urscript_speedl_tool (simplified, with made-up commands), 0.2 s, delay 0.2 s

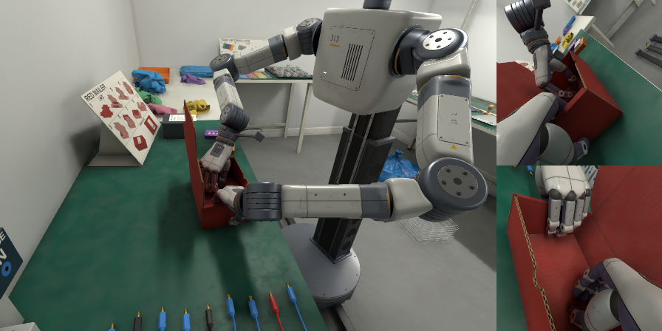R -65 479 647, 0 100 0, -52 0 -85, 14, tips 13 31 123, 21 60 124, 4 62 124, -13 65 122, -28 67 109. L -17 473 504, -26 95 14, 27 21 -94, 7, tips 14 -37 122, 21 -59 124, 4 -60 123, -12 -60 121, -28 -62 109. Base. Camera 496, 3 52 85, 100 -6 0

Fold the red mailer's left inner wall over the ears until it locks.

right: speedl(in_tool([0.000, 0.000, 0.000, 0.00, 0.00, 0.00]), a=5)
right: rq_move(221)
right: set_thumb([0.000, 0.007, -0.002])
right: set_index([0.000, 0.000, 0.000])
right: set_middle([0.000, 0.000, 0.000])
right: set_ring([0.000, 0.000, 0.000])
right: set_little([0.000, 0.000, 0.000])
left: speedl(in_tool([0.003, 0.000, 0.008, -0.60, 0.03, -0.03]), a=5)
left: rq_move(255)
left: set_thumb([0.001, -0.017, -0.009])
left: set_index([0.001, 0.005, -0.004])
left: set_middle([-0.001, 0.011, -0.003])
left: set_ring([0.000, 0.000, 0.000])
left: set_little([0.000, 0.000, 0.000])
set_base([0.000, 0.000, 0.00])
